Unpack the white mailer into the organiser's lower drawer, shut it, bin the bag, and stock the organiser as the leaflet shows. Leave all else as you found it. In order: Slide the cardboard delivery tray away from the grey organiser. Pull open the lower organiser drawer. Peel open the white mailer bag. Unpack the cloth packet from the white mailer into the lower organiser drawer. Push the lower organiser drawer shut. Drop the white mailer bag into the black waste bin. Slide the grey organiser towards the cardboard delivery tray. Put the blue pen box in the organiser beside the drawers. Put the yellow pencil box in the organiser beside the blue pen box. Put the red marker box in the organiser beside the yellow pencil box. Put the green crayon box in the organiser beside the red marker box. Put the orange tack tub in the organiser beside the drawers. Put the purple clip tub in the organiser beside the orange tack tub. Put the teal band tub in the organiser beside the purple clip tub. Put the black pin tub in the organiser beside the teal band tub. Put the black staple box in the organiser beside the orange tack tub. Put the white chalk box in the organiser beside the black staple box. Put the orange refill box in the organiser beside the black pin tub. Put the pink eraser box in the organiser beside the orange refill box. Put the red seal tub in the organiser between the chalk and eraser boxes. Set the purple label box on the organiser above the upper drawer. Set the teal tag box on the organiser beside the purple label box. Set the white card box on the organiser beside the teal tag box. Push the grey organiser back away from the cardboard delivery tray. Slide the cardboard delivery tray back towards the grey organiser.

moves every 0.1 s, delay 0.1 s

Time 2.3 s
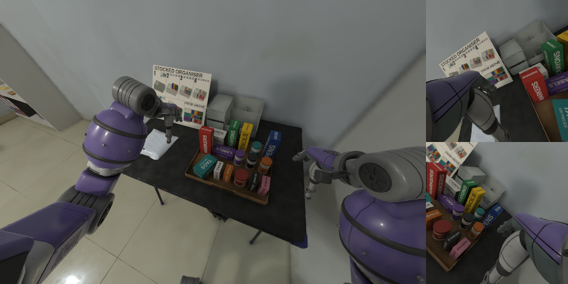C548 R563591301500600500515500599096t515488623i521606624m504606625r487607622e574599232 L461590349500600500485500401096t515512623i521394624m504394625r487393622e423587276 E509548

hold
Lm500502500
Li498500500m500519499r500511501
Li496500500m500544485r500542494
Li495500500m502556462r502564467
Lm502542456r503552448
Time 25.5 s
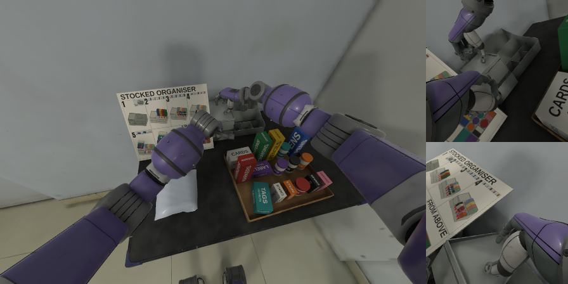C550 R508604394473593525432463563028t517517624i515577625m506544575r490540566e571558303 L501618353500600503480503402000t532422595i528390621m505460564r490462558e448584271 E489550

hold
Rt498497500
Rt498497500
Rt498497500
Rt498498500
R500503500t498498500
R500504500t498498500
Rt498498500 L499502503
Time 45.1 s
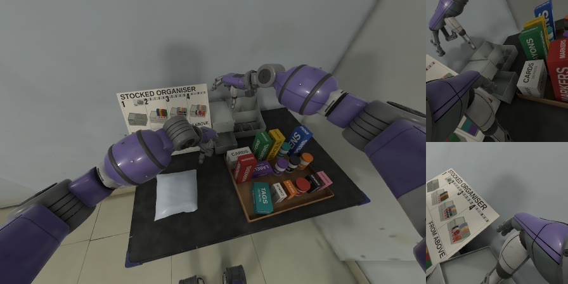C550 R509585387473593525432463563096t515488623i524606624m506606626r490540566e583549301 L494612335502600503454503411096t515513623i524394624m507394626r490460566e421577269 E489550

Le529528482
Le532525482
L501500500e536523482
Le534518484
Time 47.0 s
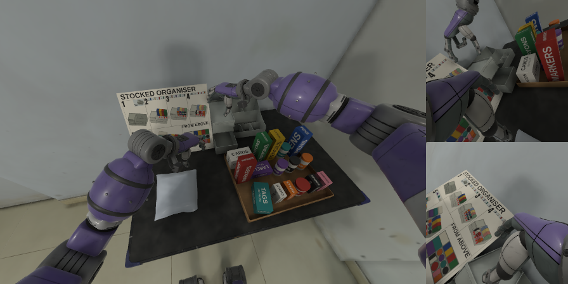C550 R502590373477595521429469563073t515504624i524590625m506595625r490540566e586550299 L477611326509599511443514419074t515496625i524410626m507404626r490460566e423595243 E489550

R476515456495499496500t500507500i500494500m500488500 L449501473508512493500t500494500i500511500m500512500
R476515456495499496500t500504500i500495500m500490500 L449504474508511492500t500496500i500504500m500512500e460480452
R475516456496499495500i500497500m500495500 L448508474509509491500t500497500i500504500m500505500e469480450
R475516456496499495500t500501500i500498500m500499500 L449512474510507489500m500504500e481484453
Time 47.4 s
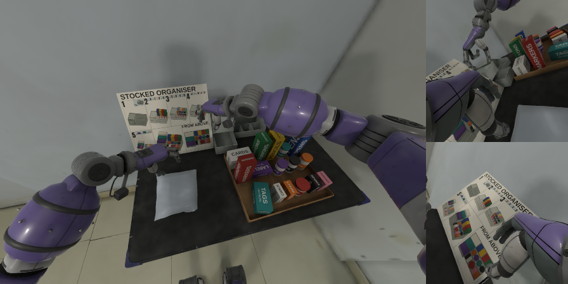C550 R492597354483597515427477565049t515515624i524580625m506580625r490540566e585555297 L456611315522595521432530433053t515488625i524421626m507419626r490460566e403588223 E489550

R476516456496499496500t501510499i499494499m500496499r500500498 L450518476511504488500t500497500e496493458
R477516456496499496500t500501500i500499500m500499500r500500499 L451523477511502487500t500499500i500502500e511505467
R476516456495499496500t500508499i500495499m500495499r500500498 L451527477512501486500t500492499i499504499m500505499r500500499
R475516456495499495500t499496501i500502501m500501501r500500501 L453528478513501485500t500499500i500501500m500501500r500500501
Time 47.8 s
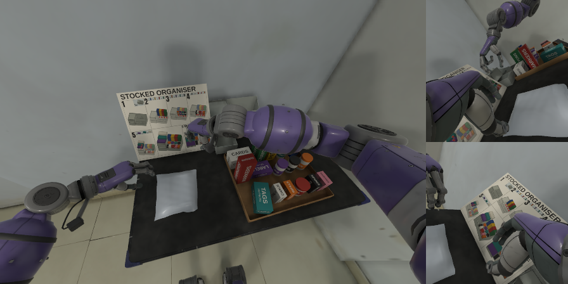C550 R482604334489599510425485565039t516521624i523575625m506576625r490540565e579561298 L435618305539586534435551444047t515485625i524423626m507423626r490460566e400585205 E489550

R476517457496499495500e474515502 L457529480512501485500t500499500i500499500
R476518458496499496500e473515501 L463531481512501485500m500498500r500500501
R478521460496499496500i500501500e473518497 L479532488512500485500
R480525463497499496500e474519494 L495533495512500486500
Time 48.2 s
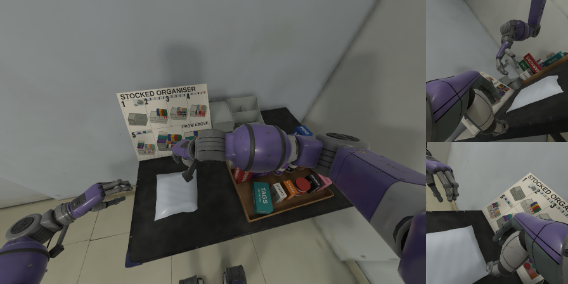C550 R470612313496600503424495565044t514518625i523577626m506577626r490540566e565570297 L415631295558564550451577458044t515483625i524424626m507424625r490460567e409592209 E489550

R486525475498499497500 L504528499510501488500
R493522487 L507520501506502492500
R498513495 L507510502503501496500
hold
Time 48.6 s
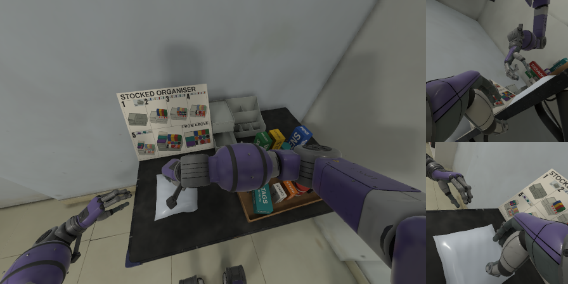C550 R466622304500600501423500564044t514517625i523577626m506577626r490540566e560575295 L415640295566548558463588469045t515483625i524424626m507423625r490460567e412594222 E489550

hold
L500500500499501500500
R500500500
hold
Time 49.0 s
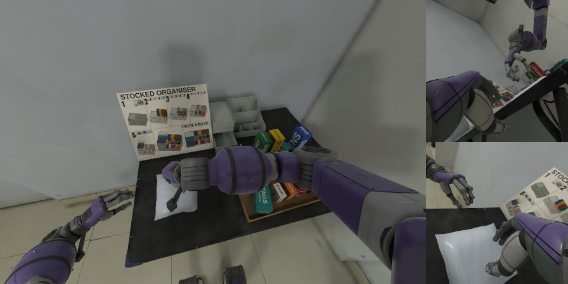C550 R465623304500600500423500564044t514517625i523577626m506577626r490540566e560576295 L416640295567547557464588469045t515483625i524424626m507423625r490460567e412594224 E489550

R500502500 L501500500
R499510500
R497519501500499500500
R497523501500498500500
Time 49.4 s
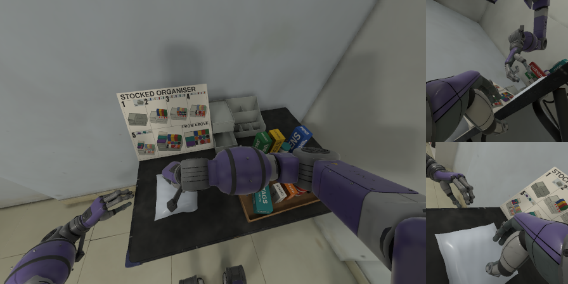C550 R465624304500600500423500564044t514517625i523577626m506577626r490540566e560577294 L416640295567547557464588469045t515483625i524424626m507423625r490460567e412594224 E489550

R498522500500498500500
R499517500
R500512500
R500507500
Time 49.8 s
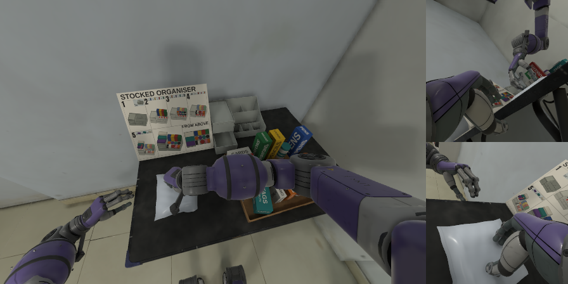C550 R464633304500600500422500562044t514517625i523577626m506577626r490540566e559580292 L416640295567547557464588469045t515483625i524424626m507423625r490460567e412594224 E489550

hold
hold
R499502500t501500500
R492502498
R483502496t501500499
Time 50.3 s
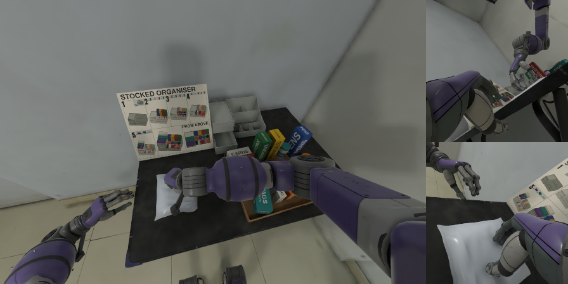C550 R463635304500600501422500562045t514516625i523577626m506576625r490540566e558580291 L416640295567547557464588469045t515483625i524424626m507423625r490460567e412594224 E489550

R478501495
R477501495
R478501495500499500500t501500500
R478501495m500502500
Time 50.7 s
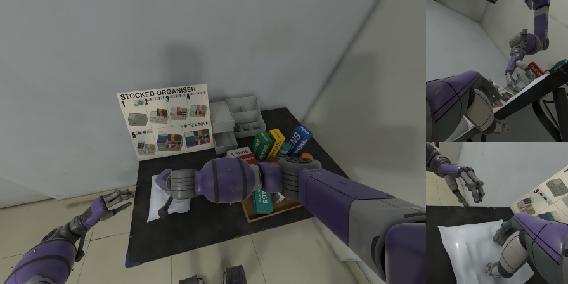C550 R456635302500600500422500562045t515516624i523577626m506576625r490540566e551582291 L416640295567547557464588469045t515483625i524424626m507423625r490460567e412594224 E489550

R478501495
R478501495
R478501495t501501501i501500500m500502501
R478501495
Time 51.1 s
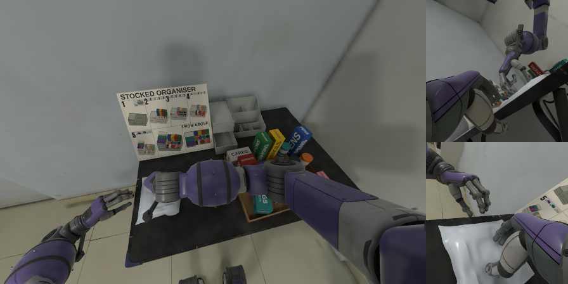C550 R445635300500600500421500561045t515516624i523577626m506576625r490540566e539583289 L416640295567547557464588469045t515483625i524424626m507423625r490460567e412594224 E489550

R478501495
R478501495
R480501496500499500500
R482502496i499500500m501502501
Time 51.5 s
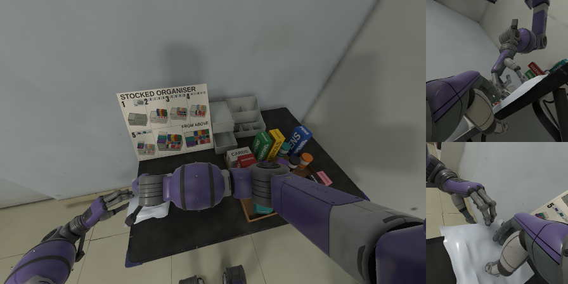C550 R436635297500600500421500561044t516517625i524577626m506577625r490540566e530583287 L416640295567547557464588469045t515483625i524424626m507423625r490460566e412594224 E489550

R489502498t500499500
hold
hold
hold
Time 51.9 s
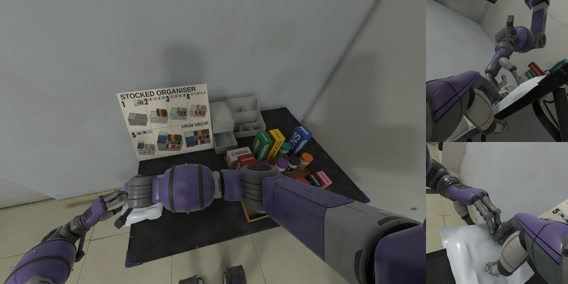C550 R432635297500600501420500560045t516517625i523577626m507577625r490540566e527583286 L416640295567547557464588469045t515483625i524424626m507423625r490460567e412594224 E489550

R501487499t499502500i500498500m500499501 Lt500497500i500502500m500502500
R502473497501498499500t499505500i500492500m499493500 Lt500494500i500506500m500505500
R505470494506493497500m499494500
R509477490510489494500t500505500m500493499e502488513 Lt500495500i500506500m500505500
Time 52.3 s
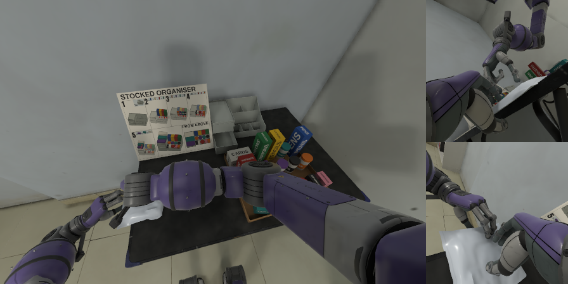C550 R433626295502600504418499557036t515521625i523571626m506572626r490540566e528581289 L416640295567547557464588469036t515478625i524428626m507427625r490460567e412594224 E489550

R510484488511487493500t500505500i500495500m500494500e501488512 Lt500495500i500506500m500505500
R510490488511487493500t500505500e501490509 L501500500t500495500i500506500m500505500
R510493488511488494500t500504499i500497499m500498499e501492507 Lt500495500i500506500m500505500
R509495488511488494500t501511497i500494498m500494498r500500498 L502500500t500495500i500506500m500505500
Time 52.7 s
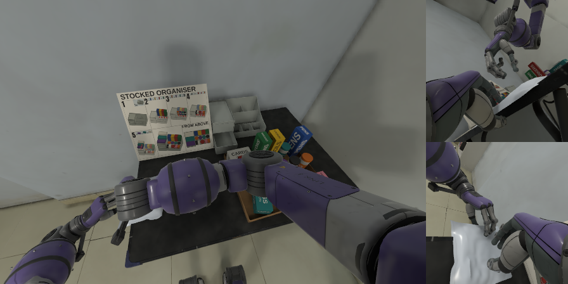C550 R437621291508598520409499542026t515526625i523567626m506567626r490540566e528577292 L416640295567547557464588469025t515474625i524434626m507432625r490460567e412594224 E489550

R510496488511487494500t500501500i501500500m500500499r501500500 Lt500495500i500506500m500505500
R510495488511487494500i500501501m500501501r500500501 L502500501t500495500i500506500m500505500
R510496488511488493500i500503501r500500501 L501500501t500495500i500506500m500505500
R509496488511487493500 Lt500495500i500507500m500505500
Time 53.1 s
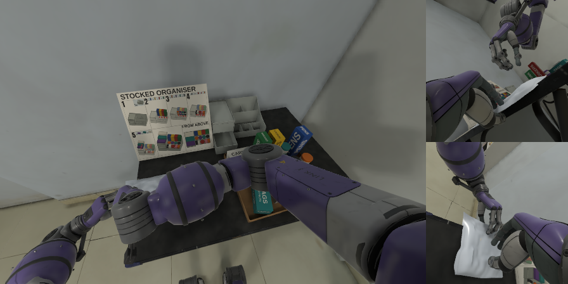C550 R442618287511592538403501524022t515528624i524566625m506566625r490540566e529574295 L417640296567547557464588469013t515468625i524441626m507439625r490460567e413595223 E489550

R509496488511487494500 Lt500494500i500507500m500505500
R510496489511488494500 Lt500494500i500507499m500505500
R510496489511488494500 Lt500494500i499508498m500505500
R510496488511488494500 Lt500494500m500505500
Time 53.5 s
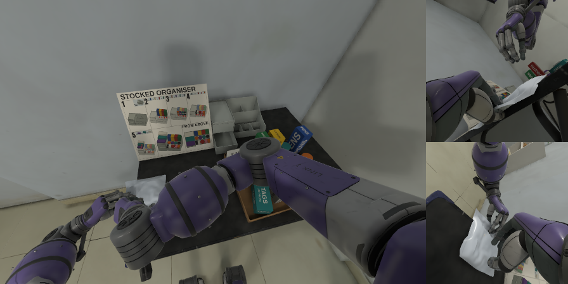C550 R446616282510581558400509504024t515527625i524566625m506567626r490540566e527570297 L417640296567547557464588469000t515461625i525449626m507445625r490460567e413595223 E489550

R510496488511488494500e494489506 Lt500493500m500505500
R511496489511487493500e494489505 L500498500t500492499m500506500
R512496489511487493500e498497501 L500486500t500495498i499502499m500505499
R511496489510488494500e501504498 L500472500500500501500t501486496i498506498m499507497r500500499
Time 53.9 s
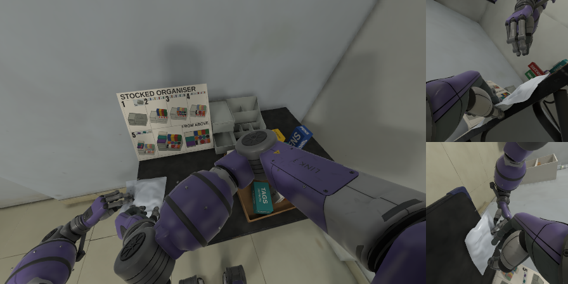C550 R451614278504570572403519487024t515527625i524566625m506567626r490540566e526567299 L417638296567547557464588469000t514461626i524450626m507449627r490460567e413595220 E489550

R509497491508491495500e500503498 L502462501499500504500t502483495i498507497m499508496r500500497
R506497494506494497500 L503458502499500507500t502481494i498507497
R503498497503497498500 L502455503499500508500t502481494m499508496r500500497
R501500499 L503455503499500508500t502480493i497509496r500500497
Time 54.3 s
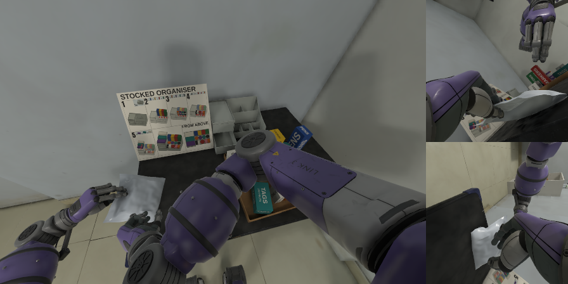C550 R454612275500563578406526479024t515527625i524566625m506567626r490540566e526568298 L417621296562555556456584467000t514460626i525450625m507449627r490460563e410593206 E489550

R500500500500500500500 L504456504499500508500t502479493m498509495r500500497e485485480
L505456504499500509500t502478492i496510496r500500497
L510458506498500509500t502477492m498510494r500500497
L516462509498500508500t502476491m499511494
